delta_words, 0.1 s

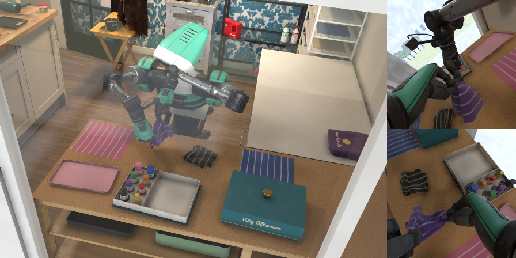R -119 1065 1373, 17 81 56, 37 48 -80, 0, tips 15 41 126, 25 48 125, 7 51 127, -10 43 56, -22 42 51. L -92 999 1446, -6 97 -22, 26 23 94, 0, tips 14 -41 125, 24 -45 124, 9 -53 127, -10 -43 56, -22 -42 51. Base. Camera 1993, 4 59 81, 100 -7 0

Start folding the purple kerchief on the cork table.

R right 0 tipaway 0 open 13t500485500i501520502m500517500r500498507l501498505 L up 1t503478491i497506497m496513494r499500501l501501500 B500500500
